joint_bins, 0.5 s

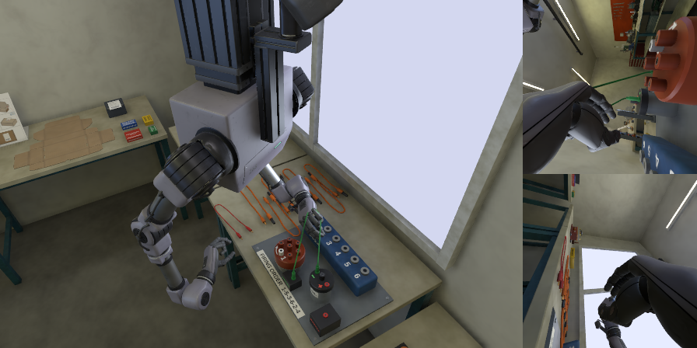R joints -42 3 56 -99 102 -41, -94 -27 926, 28 92 -26, -76 38 53, 26, tips 15 26 124, 22 68 125, 5 68 126, -11 40 66, -27 38 60. L joints -50 6 92 -48 56 -15, 185 159 988, 86 -19 -48, -7 87 -49, 21, tips 15 -29 124, 22 -65 125, 5 -65 125, -11 -40 66, -27 -37 59. Torso joints 758. Base. Camera 521 -631 1983, -45 62 -64, 83 55 -6

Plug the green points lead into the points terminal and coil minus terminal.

128 129 129 129 128 129 70 128 128 128 128 128 128 128 128 128 128 128 128 128 128 128 125 122 133 99 125 149 51 128 128 128 128 128 128 128 129 129 128 128 128 128 126 129 128 128 128 128
